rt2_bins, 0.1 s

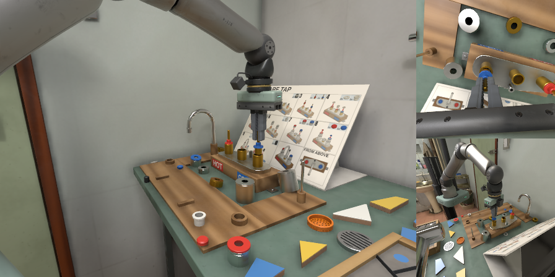R 671 -98 139, 0 0 -100, 14 99 0, 7. Base. Camera 76 -345 285, 80 56 -23, 56 -82 -4

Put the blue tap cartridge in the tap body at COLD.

0 128 128 125 128 128 128 254 128 128 128
